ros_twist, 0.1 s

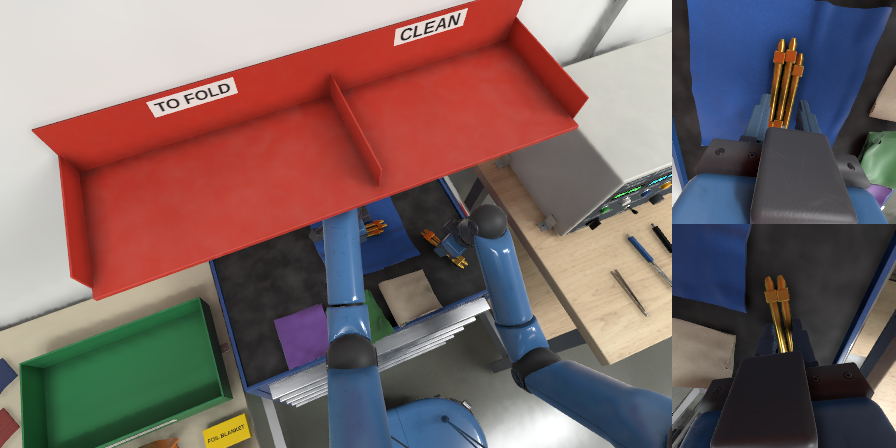R 561 -170 27, 21 11 -97, 46 -89 0, 24. L 666 30 40, 6 -24 -97, -100 -4 -5, 37. Base. Camera 249 197 991, 43 -11 -90, -29 -96 -2

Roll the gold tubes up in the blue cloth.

right_twist: {linear: {x: 0.050, y: 0.057, z: 0.018}, angular: {x: 0.01, y: 0.00, z: 0.50}}
right_gripper: {position: 0.018}
left_twist: {linear: {x: -0.038, y: 0.057, z: 0.008}, angular: {x: -0.05, y: -0.02, z: 0.00}}
left_gripper: {position: 0.034}
cmd_vel: {linear: {x: 0.000, y: 0.000}, angular: {z: 0.00}}
